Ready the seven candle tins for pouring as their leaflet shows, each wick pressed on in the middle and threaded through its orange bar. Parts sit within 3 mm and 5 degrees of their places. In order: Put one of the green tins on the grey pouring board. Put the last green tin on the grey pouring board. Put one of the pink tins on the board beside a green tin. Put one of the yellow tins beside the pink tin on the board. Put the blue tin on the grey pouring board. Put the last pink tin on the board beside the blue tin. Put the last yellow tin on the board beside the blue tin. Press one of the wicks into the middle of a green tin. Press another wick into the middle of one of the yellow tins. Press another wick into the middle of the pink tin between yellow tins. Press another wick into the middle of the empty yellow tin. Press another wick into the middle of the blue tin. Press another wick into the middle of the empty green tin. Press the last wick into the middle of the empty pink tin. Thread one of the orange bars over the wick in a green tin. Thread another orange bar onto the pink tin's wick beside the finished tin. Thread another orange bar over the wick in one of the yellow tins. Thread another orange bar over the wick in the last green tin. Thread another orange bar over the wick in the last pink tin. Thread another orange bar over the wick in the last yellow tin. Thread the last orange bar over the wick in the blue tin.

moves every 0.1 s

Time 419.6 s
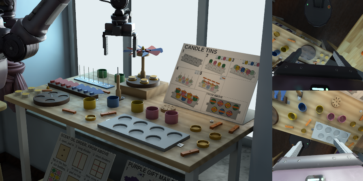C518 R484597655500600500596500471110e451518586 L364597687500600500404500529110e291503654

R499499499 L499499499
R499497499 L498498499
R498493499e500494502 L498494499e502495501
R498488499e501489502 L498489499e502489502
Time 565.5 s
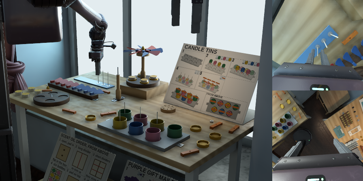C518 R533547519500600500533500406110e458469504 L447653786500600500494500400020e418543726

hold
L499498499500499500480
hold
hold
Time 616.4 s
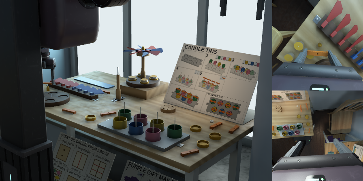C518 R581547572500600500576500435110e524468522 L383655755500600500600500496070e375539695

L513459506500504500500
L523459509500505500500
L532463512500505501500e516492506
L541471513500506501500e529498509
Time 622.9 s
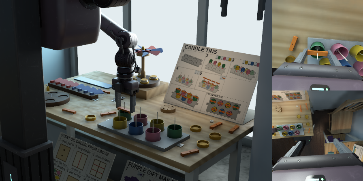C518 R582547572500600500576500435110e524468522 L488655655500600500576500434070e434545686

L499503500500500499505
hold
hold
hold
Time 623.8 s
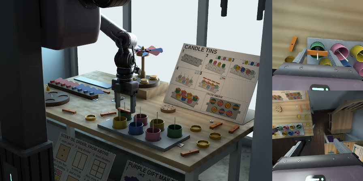C518 R582547572500600500576500435110e524468522 L488655655501600500575500434075e434545686

L498490499
L498495499
hold
hold
L498499500500500500460
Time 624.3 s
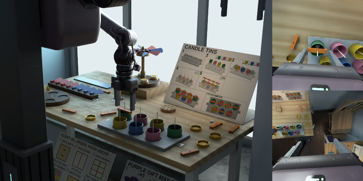C518 R582547572500600500576500435110e524468522 L488652654500600501576500434075e434544687

L498499500500500500460
L499500500500500500460
L499500500
L498499499500500500460
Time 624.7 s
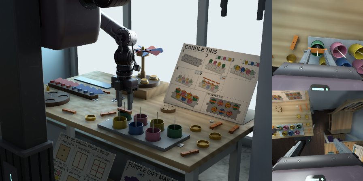C518 R582547572500600500576500435110e524468522 L488652654500600501576500434039e434544687

L498499500500500500460
L499499500500500500466
hold
hold
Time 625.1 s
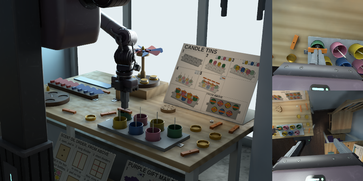C518 R582547572500600500576500435110e524468522 L488652654500600501576501434003e434544687

hold
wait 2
L499499500
L499498500
L498501500
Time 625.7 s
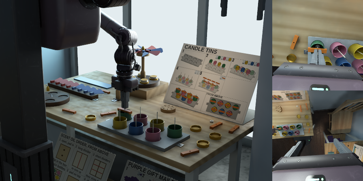C518 R582547572500600500576500435110e524468522 L488652654500600501576500434002e434544687

L498504500
hold
L498503500500500500518
hold
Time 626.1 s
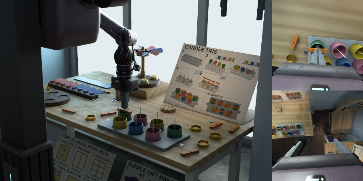C518 R582547572500600500576500435110e524468522 L488652654500600501576501434002e434544687

hold
hold
hold
hold
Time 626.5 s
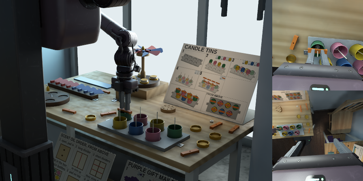C518 R582547572500600500576500435110e524469522 L488653654500600501576501434020e434545687

hold
L499499500
hold
L499500500
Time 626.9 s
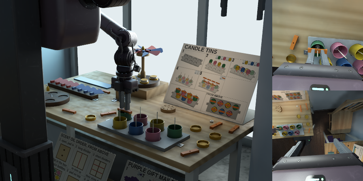C518 R582547572500600500576500435110e524468522 L488653654500600501576501434020e434544687

hold
hold
hold
L499489500
L499478500500499499506
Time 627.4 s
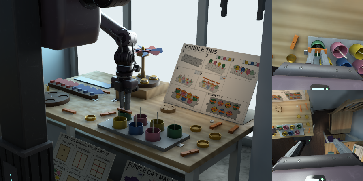C518 R582547572500600500576500435110e524468522 L488652654500600501575501434020e434544687

L498472500500497500500e498483506
L496469501500493500500
L492469504500488500500
L488471507499485500500
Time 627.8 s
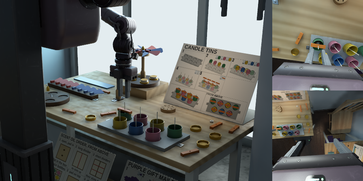C518 R582547572500600500576500435110e524468522 L487638655500600501582500443026e430537691

L483474510499483500500
L479477513500482500500
L477481515500482500500
L474485516500483501500e477485509
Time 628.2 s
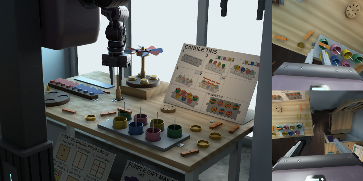C518 R582547572500600500576500435110e524468522 L478628661501600500595500467026e419533696

L473488516500483501500e477482508
L473492517500483500500e473487507
L472497517500483500500e469497506
L470500517500482500500e467502504
